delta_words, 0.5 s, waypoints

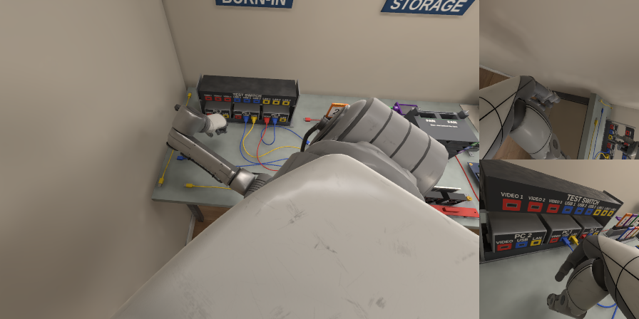R -103 665 544, -10 98 17, 81 -2 58, 12, tips 15 31 134, 17 71 135, 7 47 80, -11 44 71. L -267 700 -127, 40 -15 90, 56 -74 -38, 104, tips 9 10 133, 25 -112 135, 6 -113 135, -11 -113 131. Base. Head -47 59. Camera 751, 0 85 52, 100 0 0

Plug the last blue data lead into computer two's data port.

R left 107 down 14 near 64 tipnear 1 ccw 34 close 1t500501500i500499500m500500500r500500500 L right 0m500500500 B500500500
